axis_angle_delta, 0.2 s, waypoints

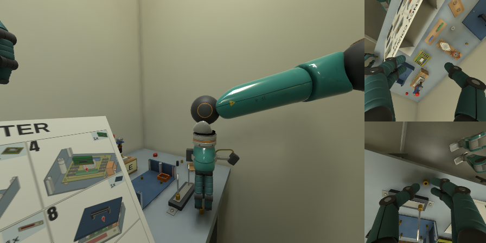R 469 -169 42, 0 1 -100, -90 45 1, 21, tips 0 -19 145, 12 18 147, -12 19 146. L 438 212 332, 0 1 -100, 26 97 1, 79, tips 0 49 145, 12 -47 147, -12 -47 147. Base. Camera 196 -27 281, 95 -29 -11, -29 -96 0

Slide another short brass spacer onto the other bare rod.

right position: 0.0 0.0 -0.1; rotation: 0.09 -0.45 0.89 0.2; gripper: 2.1; thumb: 0.0 0.0 0.0; index: 0.0 0.0 0.0; middle: 0.0 0.0 0.0
left position: 0.0 0.0 0.0; gripper: 8.0; thumb: 0.0 0.0 0.0; index: 0.0 0.0 0.0; middle: 0.0 0.0 0.0
base: 0.0 0.0 0.0
